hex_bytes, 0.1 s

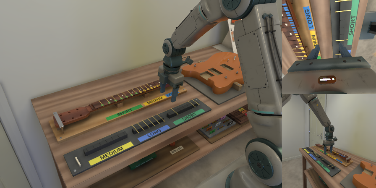R 132 577 787, -1 100 1, 54 1 -84, 65. Base. Camera 650, 2 59 81, 100 -3 0

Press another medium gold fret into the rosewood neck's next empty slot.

80E89F87B800800800683800800800
